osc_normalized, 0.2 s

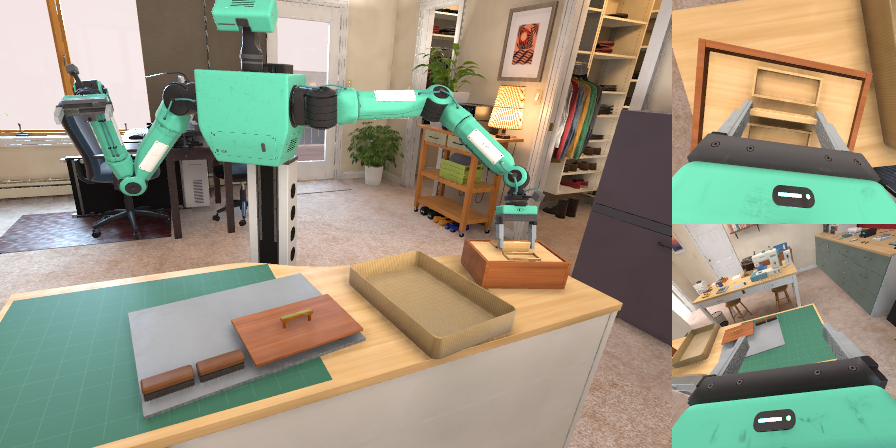R 412 -346 1154, 78 57 -28, 57 -82 -8, 110. L 148 908 831, 37 11 -92, 28 -96 0, 89. Base. Camera 1338 579 1293, -91 -19 -36, -22 97 5

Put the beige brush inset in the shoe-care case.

[0.000, 0.000, 0.000, 0.000, 0.000, 0.000, -1.00, -0.001, 0.001, -0.022, 0.000, 0.000, 0.000, -0.41, 0.000, 0.000, 0.000]
